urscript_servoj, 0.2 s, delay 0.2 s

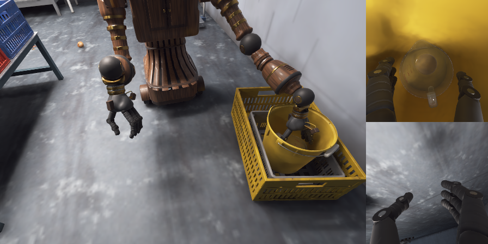R joints 18 2 110 0 -100 -63, 608 -254 385, 47 -3 -88, 41 90 18, 59, tips 0 -39 145, 23 38 146, 0 38 147, -23 38 147. L joints 39 21 37 21 -61 73, 690 479 180, 31 2 -95, 4 -100 -1, 126, tips 0 74 145, 23 -74 147, 0 -74 147, -23 -74 147. Torso joints 224. Camera 1090 -108 915, -66 10 -74, 21 98 -5
servoj([0.3143, 0.0350, 1.9210, 0.0007, -1.7461, -1.1058]) # right
rq_move(136) # right
set_thumb([0.000, -0.039, 0.145]) # right
set_index([0.023, 0.038, 0.146]) # right
set_middle([0.000, 0.038, 0.147]) # right
set_ring([-0.023, 0.038, 0.147]) # right
servoj([0.6880, 0.3732, 0.6428, 0.3739, -1.0671, 1.2782]) # left
rq_move(0) # left
set_thumb([0.000, 0.074, 0.145]) # left
set_index([0.023, -0.074, 0.147]) # left
set_middle([0.000, -0.074, 0.147]) # left
set_ring([-0.023, -0.074, 0.147]) # left
set_torso([0.224])

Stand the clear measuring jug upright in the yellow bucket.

rq_move(135) # right
set_thumb([0.000, -0.040, 0.145]) # right
set_middle([0.000, 0.037, 0.146]) # right
servoj([0.6250, 0.4263, 0.9822, 0.3968, -1.3357, 1.3719]) # left
set_thumb([0.000, 0.075, 0.144]) # left
